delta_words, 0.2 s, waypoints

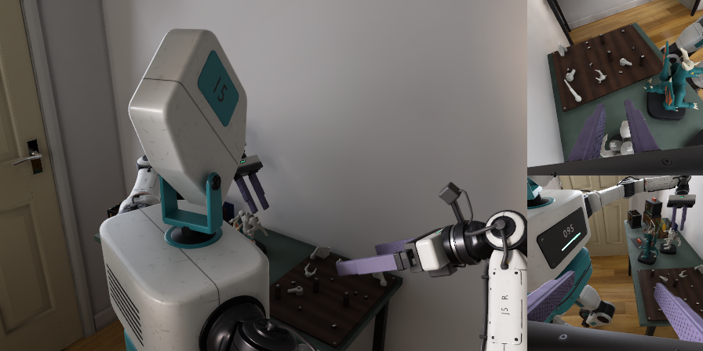R 182 461 739, -70 48 53, 67 18 72, 128. L -19 627 1313, 41 73 -54, -81 2 -59, 32. Camera 1533, 0 37 93, 100 1 0

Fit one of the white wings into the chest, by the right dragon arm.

R right 1 L right 80 up 10 near 40 tipaway 14 cw 6 tipleft 6
